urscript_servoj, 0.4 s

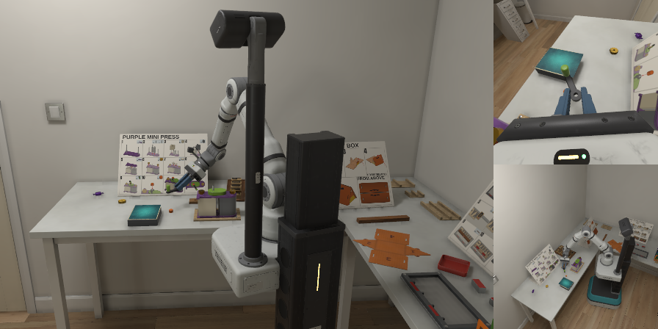R joints -7 38 109 69 57 39, 550 237 98, -6 78 -62, 100 9 2, 20. Torso joints 443. Base. Camera -1053 566 711, 88 -36 -30, -37 -93 1
servoj([-0.1229, 0.6583, 1.9096, 1.2004, 0.9992, 0.6809])
rq_move(210)
set_torso([0.443])
set_base([0.000, 0.000, 0.0000])

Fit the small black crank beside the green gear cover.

servoj([-0.1011, 0.6318, 1.8159, 0.8022, 1.3188, 0.6118])
rq_move(254)
set_base([0.000, 0.000, -0.0002])
